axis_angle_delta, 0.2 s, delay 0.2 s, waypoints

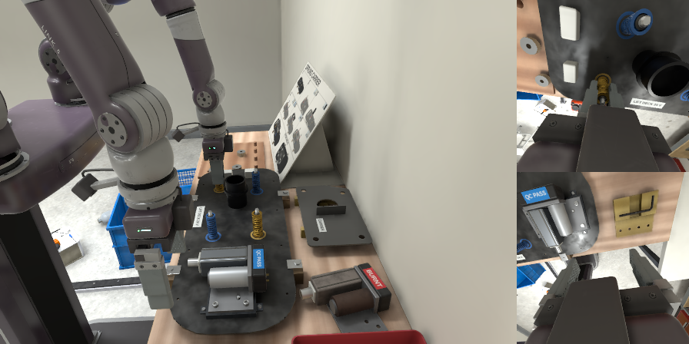R 375 -333 147, 0 -1 -100, 1 -100 1, 94. L 397 115 41, 0 0 -100, 0 -100 0, 21. Base. Camera 511 -697 497, -1 88 -48, 100 -2 -5

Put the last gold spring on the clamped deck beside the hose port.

right position: 0.0 0.0 0.0; rotation: 0.50 0.19 -0.85 0.6
left position: 0.0 0.0 0.0; rotation: -0.68 -0.43 0.60 0.6; gripper: 3.4
base: 0.0 0.0 0.0
